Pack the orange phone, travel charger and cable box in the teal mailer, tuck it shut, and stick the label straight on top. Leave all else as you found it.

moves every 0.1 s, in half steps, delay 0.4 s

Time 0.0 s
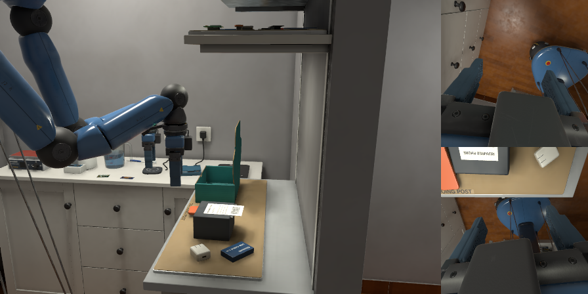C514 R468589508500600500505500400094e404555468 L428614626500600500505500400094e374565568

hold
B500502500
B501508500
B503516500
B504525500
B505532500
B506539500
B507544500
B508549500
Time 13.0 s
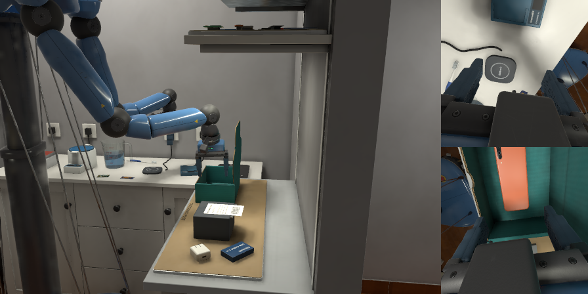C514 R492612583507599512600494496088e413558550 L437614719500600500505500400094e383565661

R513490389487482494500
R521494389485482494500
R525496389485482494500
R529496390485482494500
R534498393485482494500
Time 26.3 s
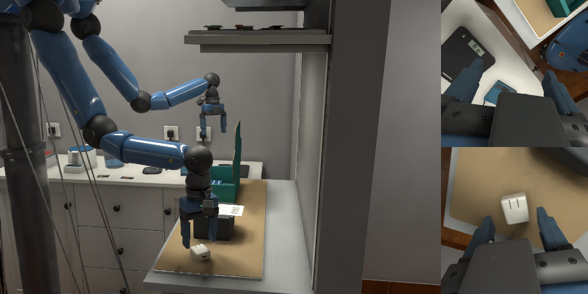C514 R485630484500600500588500547066e414556517 L493591669504599489416497446094e415553656

hold
hold
R498500500500500500470
hold
hold
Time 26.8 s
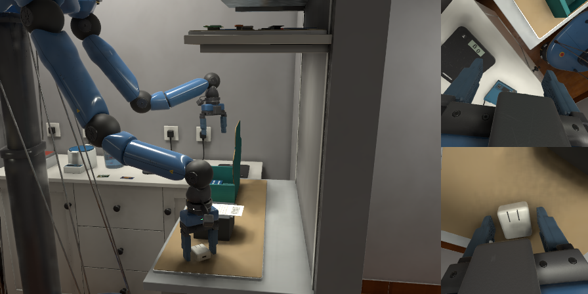C514 R485636484500600500588500547066e416555516 L493591669504599489416497446094e415553656

hold
hold
hold
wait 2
R500498500500500500494
hold
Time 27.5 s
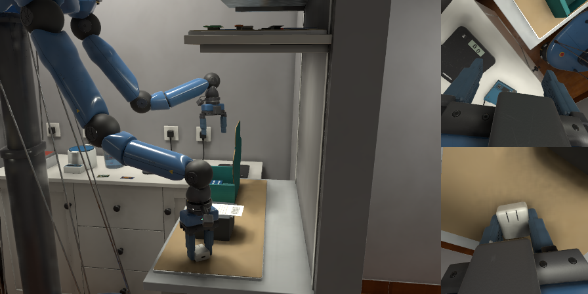C514 R485636484500600500588500547041e415555516 L493591669504599489416497446094e415553656

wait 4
R500492500
R500482500
R500466500
R499450504
R501430522502504500500
R503420544502508500500
R503428570502514500500
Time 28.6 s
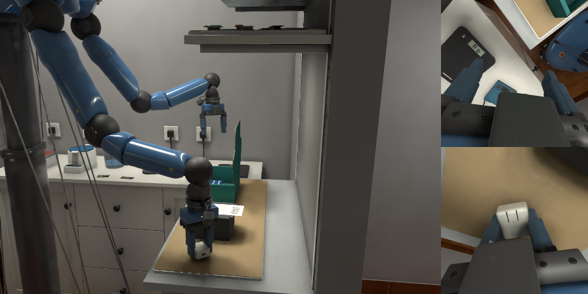C514 R485632484500600500588500547041e414556517 L493591669504599489416497446094e415553656

R506442590502518500500
R507456600502518502500
R508464604502518502500
R511474608502516502500
R511480608502516500500
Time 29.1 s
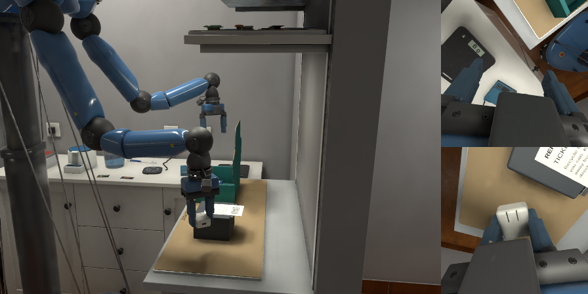C514 R486613498501600501592499538041e410559524 L493591669504599489416497446094e415553656

R509486608502518500500
R509488610500518500500
R511490610500516502500
R511492610502516502500
R511496608502516500500
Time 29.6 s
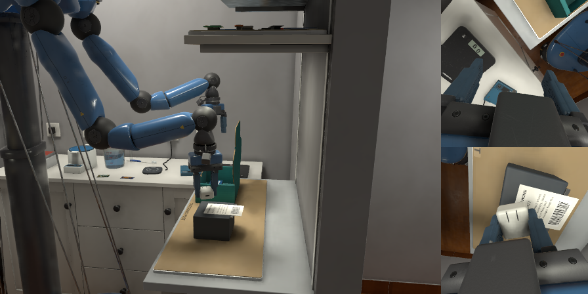C514 R489606528501600502597499522041e410560533 L493591669504599489416497446094e415553656

R511502608500518500500
R511510608500518500500
R510516606500518500500
R508528604500520500500
R509534598500518500500
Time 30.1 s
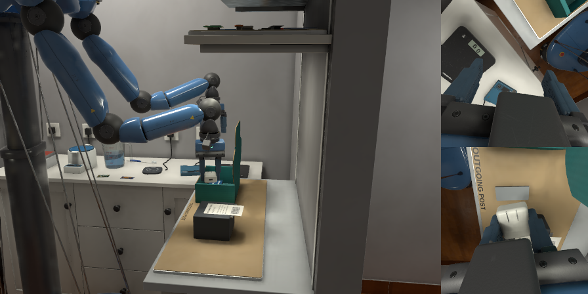C514 R492605558500600501600500506041e414558543 L493591669504599489416497446094e415553656

R508530580500516498500
R505522558500512498500
R501512530
hold
hold
